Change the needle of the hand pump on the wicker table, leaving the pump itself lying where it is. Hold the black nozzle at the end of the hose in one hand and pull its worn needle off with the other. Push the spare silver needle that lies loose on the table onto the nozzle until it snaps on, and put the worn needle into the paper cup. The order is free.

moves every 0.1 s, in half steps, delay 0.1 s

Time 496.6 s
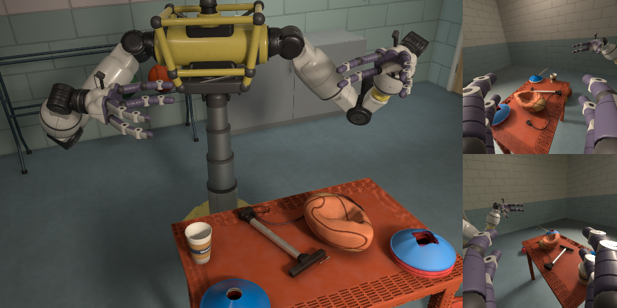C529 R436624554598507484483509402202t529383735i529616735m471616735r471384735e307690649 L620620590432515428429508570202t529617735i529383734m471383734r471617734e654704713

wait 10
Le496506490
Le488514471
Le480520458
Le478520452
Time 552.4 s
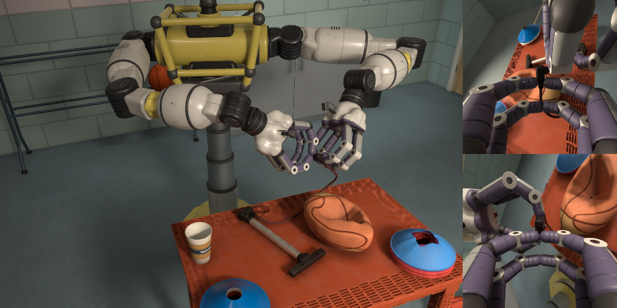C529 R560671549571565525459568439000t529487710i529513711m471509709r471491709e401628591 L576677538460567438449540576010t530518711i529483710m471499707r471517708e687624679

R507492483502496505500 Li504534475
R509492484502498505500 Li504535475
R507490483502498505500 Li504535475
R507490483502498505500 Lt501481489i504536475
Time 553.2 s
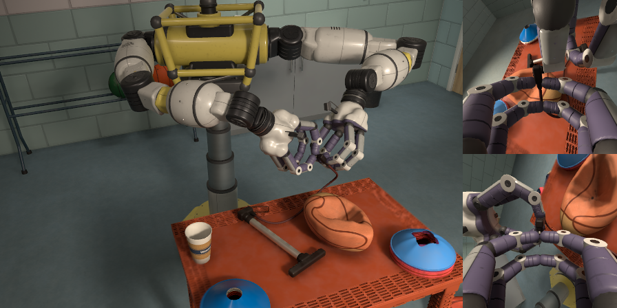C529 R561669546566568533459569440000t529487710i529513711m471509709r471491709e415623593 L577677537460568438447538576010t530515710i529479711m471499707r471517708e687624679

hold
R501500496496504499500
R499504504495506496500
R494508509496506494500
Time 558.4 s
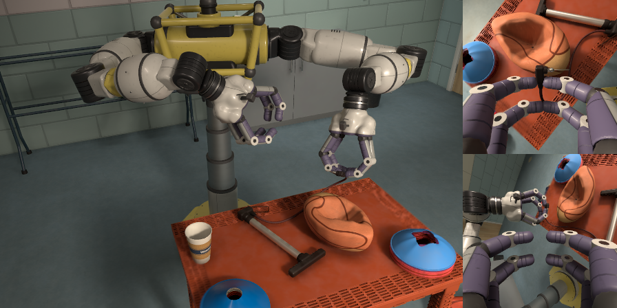C529 R530640545572565523459568439026t529474711i529526711m471526711r471474711e374612590 L595692546488592463417510554010t530518711i529483711m471499707r471517708e682629666

L537530511528470494500
L537534511528470494500
L535536510528470494500
L532542506530470495500
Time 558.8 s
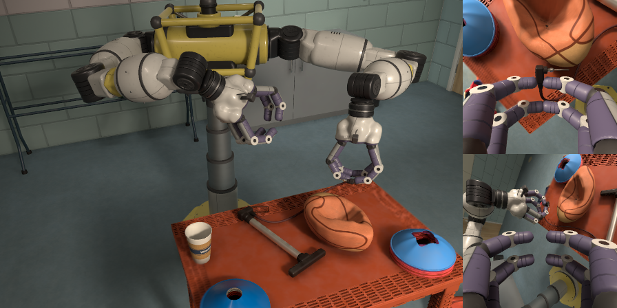C529 R530639545572565523459568439026t529474711i529526711m471526711r471474711e374612590 L603699549495598480407503537010t530518711i529483711m471499707r471517708e679632658

L526552504530470495500
L517560500528472494500
L512568498524474495500
L506566496521478496500
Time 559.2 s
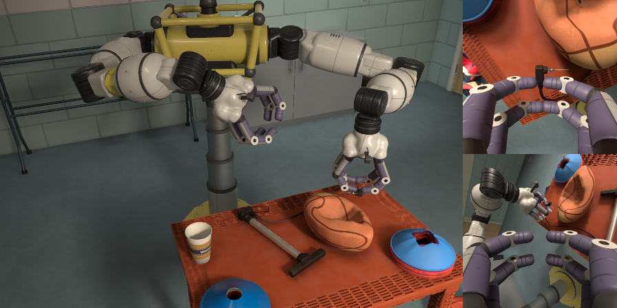C529 R530639545572565523459568439026t529474711i529526711m471526711r471474711e374612590 L608710550499600500401499517010t530518711i529483711m471499707r471517708e674637649

L503562497519482495500
L503552499512488496500
L503538499506494496500
L502526501
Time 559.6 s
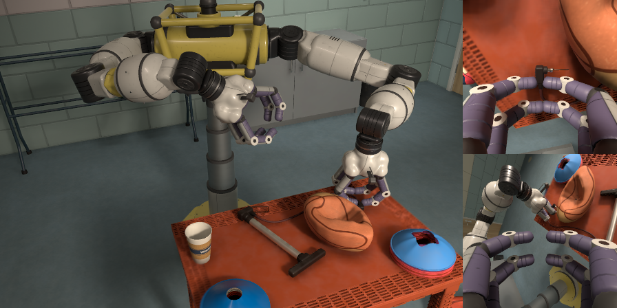C529 R530640545572565523459568439026t529474711i529526711m471526711r471474711e374612590 L609722550500599513400499505010t530518711i529483711m471499707r471517708e669642642

L498518499
L500512500
hold
hold
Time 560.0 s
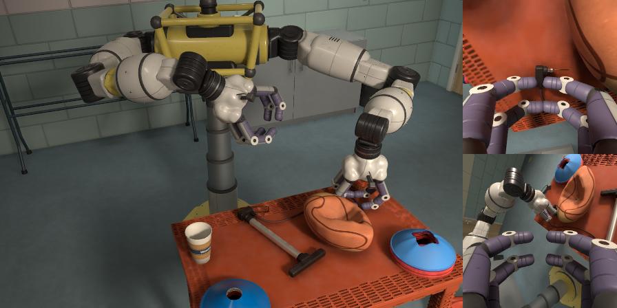C529 R530639545572565523459568439026t529474711i529526711m471526711r471474711e374612590 L609725550501599513400500505010t530518710i529482711m471499707r471517708e668644641

hold
Lt499488492i500517492m500514491r500485492
Lt500500501i500501500m500501500r500499500
Lt500502500i500499500m500499500r500501500
Lt501504500i500497500m500497500r500503500
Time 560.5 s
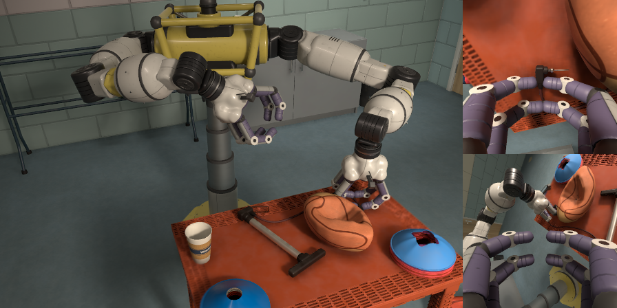C529 R530639545572565523459568439026t529474711i529526711m471526711r471474711e374612590 L609725550501599512400500505011t530519711i529482711m471498708r471518709e668644642

Lt500509499i500491499m500484500r500509500
Lt499511499i500489499m500478501
Lt499510500i500489500m500480502r500505501
Lt499507501i500492500m500488502r500501501
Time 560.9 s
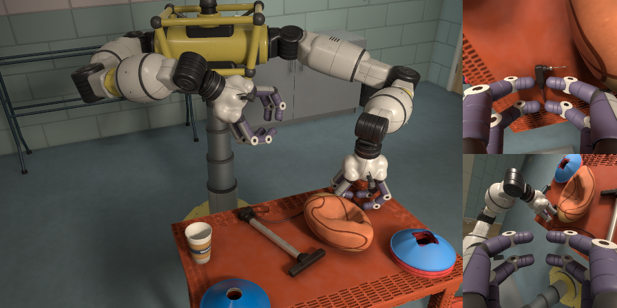C529 R530639545572565523459568439026t529474711i529526711m471526711r471474711e374612590 L609725550501599512400500505027t530527710i529475710m471485708r471526709e668644642

Lt500499500i500500501
Lt500499500i500511496m500508496r500491496
Lt500490496i500525489m500521489r500479489
Lt500483491i500531484m500527485r500472485
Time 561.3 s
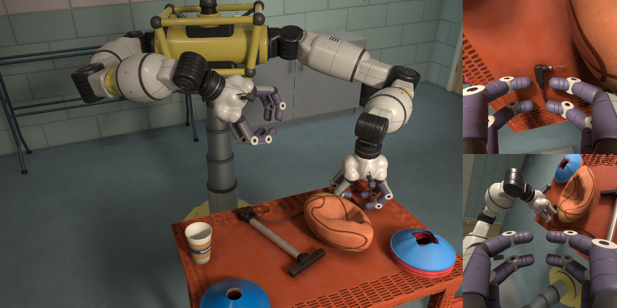C529 R530639545572565523459568439026t529474711i529526711m471526711r471474711e374612590 L609725550501599512400500505034t529531710i529472710m471475709r471526709e668644642

L500492500t500498501i500493504m500490504r500509504
L500480500t500503504i500484509m500483509r500516509
L503464503i500481509
L508448507i500491504m500493503
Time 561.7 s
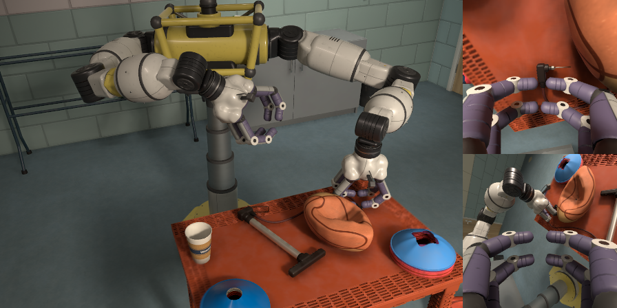C529 R530639545572565523459568439026t529474711i529526711m471526711r471474711e374612590 L609724550501599512400500505021t529526709i529479708m471480708r471520707e668643641

L512432513i500499500e514470512
L516416519t500500499e517464516
L520406525i500503498e517460516
L521404528i500502499
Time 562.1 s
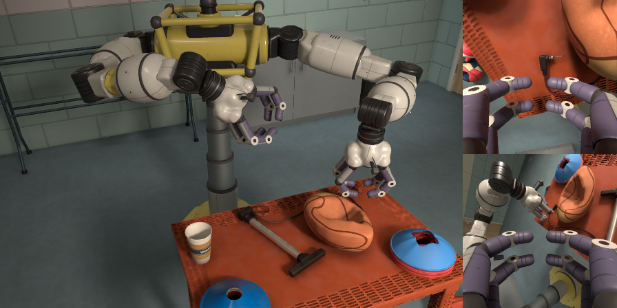C529 R530639545572565523459568439026t529474711i529526711m471526711r471474711e374612590 L611710553501599511400500505032t529528711i529471711m471473711r471527711e671638644

L520410525
L520418521
L517432518
L512454513
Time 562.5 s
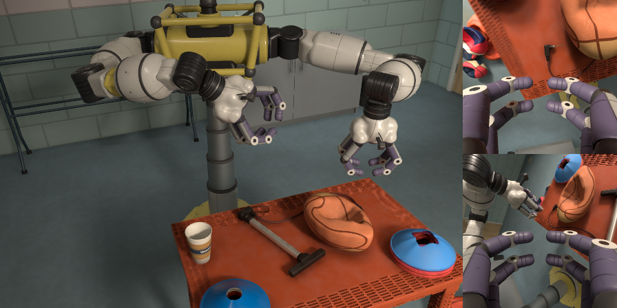C529 R530639545573565523459568439026t529474711i529526711m471526711r471474711e374612590 L615692558501599511400500505030t529528710i529473710m471473711r471527711e674631648

L505476509
L501492503
hold
hold
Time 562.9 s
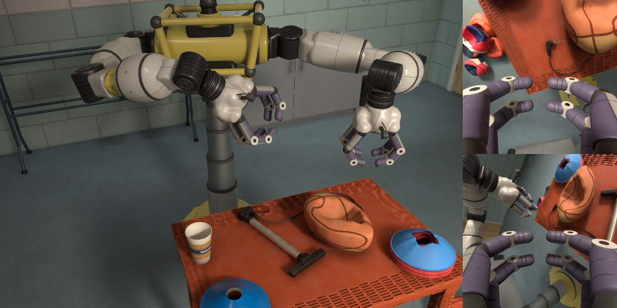C529 R530639545572565523459568439026t529474711i529526711m471526711r471474711e374612590 L617685560501599512400500505030t529528710i529473710m471473711r471527711e675629649

L500500500500500500500
hold
hold
hold
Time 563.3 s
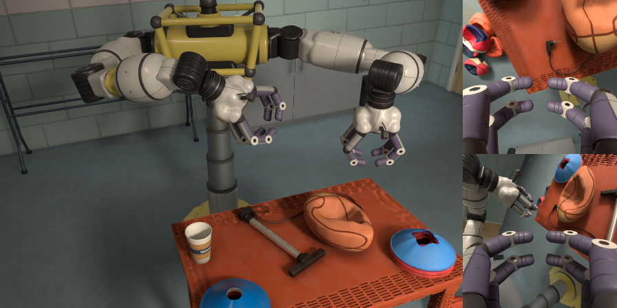C529 R530639545572565523459568439026t529474711i529526711m471526711r471474711e374612590 L617685560501599512400500505030t529528710i529473710m471473711r471527711e675629649

hold
hold
hold
hold
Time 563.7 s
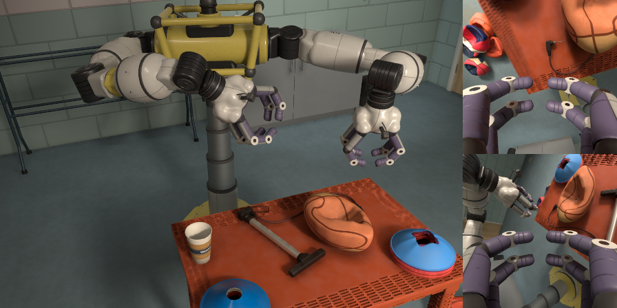C529 R530639545572565523459568439026t529474711i529526711m471526711r471474711e374612590 L617685560501599512400500505030t529528710i529473710m471473711r471527711e675629649

hold
hold
hold
hold
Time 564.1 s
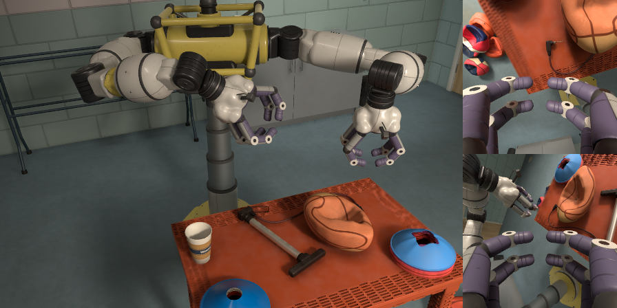C529 R530639545572565523459568439026t529474711i529526711m471526711r471474711e374612590 L617685560501599512400500505030t529528710i529473710m471473711r471527711e675629649

done
